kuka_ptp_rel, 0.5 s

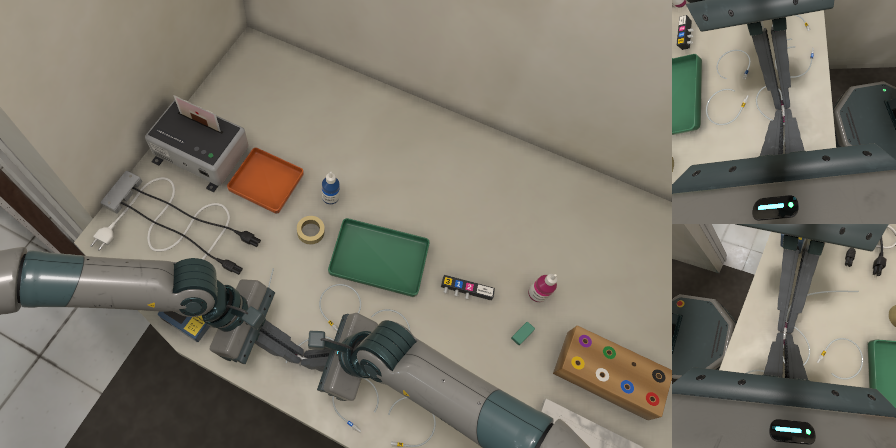R joints 100 31 -111 104 -74 46 -25, 595 -22 22, 1 48 -88, 100 -1 1, 5. L joints 98 33 -112 103 -66 40 -36, 596 12 23, -1 -58 -81, -100 2 0, 5. Torso joints 586. Camera 383 -127 1053, 42 13 -90, 31 -95 1

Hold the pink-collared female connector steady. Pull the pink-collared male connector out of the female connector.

R: PTP_REL {A1 -0.40, A2 0.05, A3 -0.22, A4 0.09, A5 -0.55, A6 -0.56, A7 0.51}
R: GRIP(0.0)
L: PTP_REL {A1 -0.27, A2 1.73, A3 0.41, A4 0.16, A5 0.44, A6 0.96, A7 -1.62}
L: GRIP(0.0)
